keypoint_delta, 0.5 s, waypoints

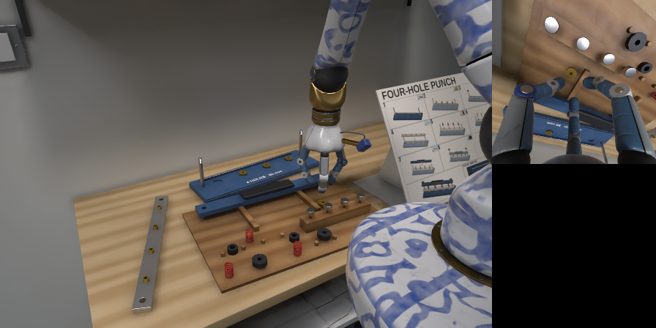R 161 414 727, 0 100 0, -93 0 -38, 33, tips 0 -25 146, 22 12 147, -21 13 147. Base. Camera 488, -2 44 90, 100 4 0

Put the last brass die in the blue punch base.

R513518504499501500499501499t500499500i500500500m500500500 B500500500
